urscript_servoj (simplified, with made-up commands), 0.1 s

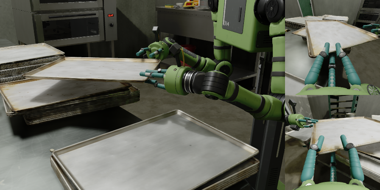R joints -9 -4 8 128 -110 65 -87, 449 -60 159, 63 77 -3, 68 -54 50, 51. L joints -1 15 15 116 -94 64 -26, 497 165 161, 64 -77 -7, -64 -58 50, 20. Torso joints 642. Camera 696 1010 429, -20 -91 -36, -98 22 0
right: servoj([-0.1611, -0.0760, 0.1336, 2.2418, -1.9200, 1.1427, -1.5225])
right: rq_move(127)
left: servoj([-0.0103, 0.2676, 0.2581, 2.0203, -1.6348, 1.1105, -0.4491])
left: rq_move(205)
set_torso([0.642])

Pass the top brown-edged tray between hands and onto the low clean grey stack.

right: servoj([-0.2151, -0.0272, 0.2130, 2.2913, -1.8197, 1.1680, -1.5261])
right: rq_move(101)
left: servoj([-0.0686, 0.2503, 0.3058, 2.0543, -1.6051, 1.0902, -0.4766])
left: rq_move(255)
